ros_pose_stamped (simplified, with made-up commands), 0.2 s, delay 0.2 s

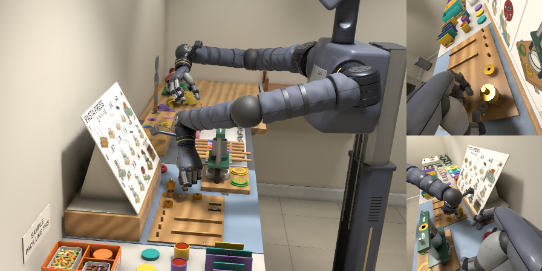R 502 -244 1057, -42 53 -73, 78 62 0, 62, tips 14 8 124, 24 85 125, 6 85 125, -10 40 66, -22 39 60. L 544 67 835, 0 0 -100, 9 -100 0, 18, tips 16 -24 106, 17 -70 108, 6 -43 74, -10 -40 66, -21 -39 60. Base. Camera 717 1595 1521, -14 -94 -31, -99 13 6
right_pose: {position: {x: 0.5021, y: -0.2436, z: 1.0571}, orientation: {x: -0.403, y: -0.839, z: -0.160, w: 0.328}}
right_gripper: {position: 0.0621}
right_thumb: {thumb_x: 0.0145, thumb_y: 0.0079, thumb_z: 0.1245}
right_index: {index_x: 0.0241, index_y: 0.0847, index_z: 0.1254}
right_middle: {middle_x: 0.0061, middle_y: 0.0851, middle_z: 0.1254}
right_ring: {ring_x: -0.0101, ring_y: 0.0403, ring_z: 0.0657}
right_little: {little_x: -0.0216, little_y: 0.0395, little_z: 0.0595}
left_pose: {position: {x: 0.5439, y: 0.0673, z: 0.8348}, orientation: {x: -0.999, y: -0.046, z: 0.001, w: 0.001}}
left_gripper: {position: 0.0177}
left_thumb: {thumb_x: 0.0164, thumb_y: -0.0239, thumb_z: 0.1062}
left_index: {index_x: 0.0172, index_y: -0.0702, index_z: 0.1078}
left_middle: {middle_x: 0.0060, middle_y: -0.0430, middle_z: 0.0743}
left_ring: {ring_x: -0.0095, ring_y: -0.0401, ring_z: 0.0660}
left_little: {little_x: -0.0214, little_y: -0.0392, little_z: 0.0599}
base: {forward: 0.0000, left: 0.0000, turn_left: 0.000}

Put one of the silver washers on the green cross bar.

right_pose: {position: {x: 0.5022, y: -0.2435, z: 1.0571}, orientation: {x: -0.403, y: -0.839, z: -0.160, w: 0.328}}
right_thumb: {thumb_x: 0.0145, thumb_y: 0.0075, thumb_z: 0.1245}
right_index: {index_x: 0.0240, index_y: 0.0849, index_z: 0.1254}
right_middle: {middle_x: 0.0061, middle_y: 0.0853, middle_z: 0.1254}
right_ring: {ring_x: -0.0101, ring_y: 0.0404, ring_z: 0.0655}
right_little: {little_x: -0.0211, little_y: 0.0395, little_z: 0.0593}
left_pose: {position: {x: 0.5444, y: 0.0673, z: 0.8016}, orientation: {x: -0.999, y: -0.044, z: -0.001, w: 0.002}}
left_thumb: {thumb_x: 0.0165, thumb_y: -0.0237, thumb_z: 0.1063}
left_index: {index_x: 0.0170, index_y: -0.0698, index_z: 0.1082}
left_middle: {middle_x: 0.0060, middle_y: -0.0430, middle_z: 0.0744}
left_little: {little_x: -0.0213, little_y: -0.0392, little_z: 0.0600}
base: {forward: -0.0001, left: 0.0000, turn_left: 0.000}
